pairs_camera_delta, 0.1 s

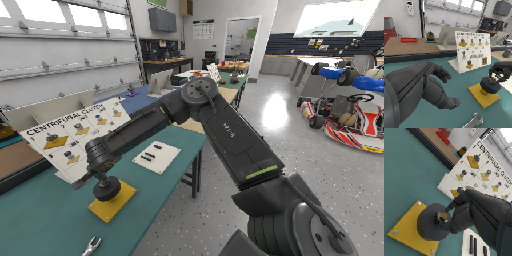R -323 191 466, 0 84 55, -87 -27 41, 12, tips 13 22 104, 13 57 105, 5 36 61, -8 34 54, -19 34 47. L -424 259 220, 41 22 88, 83 30 -46, 46, tips 13 -10 105, 20 -68 105, 5 -69 106, -8 -33 55, -18 -33 50. Base. Camera 540, 0 -84 -54

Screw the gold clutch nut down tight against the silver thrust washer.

R: position x=+1 y=+0 z=+1 rotation rx=-0.4 ry=-0.1 rz=-0.3 grip=-1 thumb thumb_x=+0 thumb_y=+0 thumb_z=+0 index index_x=+0 index_y=-1 index_z=+0 middle middle_x=+0 middle_y=+0 middle_z=+0 ring ring_x=+0 ring_y=+0 ring_z=+2 little little_x=+0 little_y=+0 little_z=+1 | L: position x=+0 y=+0 z=+0 grip=-1 thumb thumb_x=+0 thumb_y=+0 thumb_z=+0 index index_x=+0 index_y=+0 index_z=+0 middle middle_x=+0 middle_y=+0 middle_z=+0 ring ring_x=+0 ring_y=+0 ring_z=-1 little little_x=+0 little_y=+0 little_z=+0 | base forward=+0 left=+0 turn_left=+0.0
